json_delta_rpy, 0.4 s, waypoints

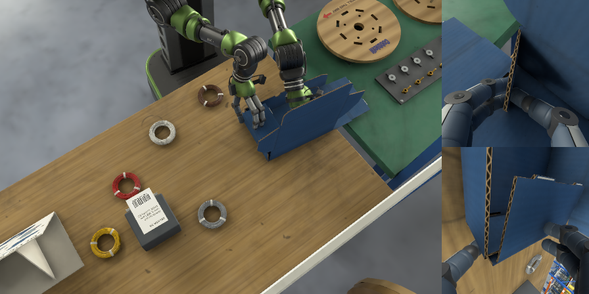R 622 -94 66, 68 -11 -73, 73 25 64, 67, tips 0 -42 146, 12 43 146, -12 40 146. L 701 118 25, 55 41 -73, 60 -80 0, 0, tips 0 0 141, 12 -13 145, -12 -14 145. Base. Camera 1121 -449 1217, -36 19 -91, 45 89 0

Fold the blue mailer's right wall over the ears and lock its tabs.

{"right": {"position": {"x": 3.3, "y": 0.6, "z": -2.3}, "rotation": {"roll": -0.7, "pitch": 0.1, "yaw": -0.5}, "grip": 0.42, "index": {"index_x": 0.0, "index_y": -5.9, "index_z": 1.0}, "middle": {"middle_x": 0.0, "middle_y": 0.8, "middle_z": -0.1}}, "left": {"position": {"x": -2.4, "y": 1.7, "z": -17.3}, "rotation": {"roll": -0.7, "pitch": 0.9, "yaw": 0.2}, "thumb": {"thumb_x": 0.0, "thumb_y": -13.8, "thumb_z": -7.7}, "index": {"index_x": 0.0, "index_y": 14.1, "index_z": -6.6}, "middle": {"middle_x": 0.0, "middle_y": 18.5, "middle_z": -6.4}}, "base": {"forward": 0.0, "left": -0.1, "turn_left": 0.0}}
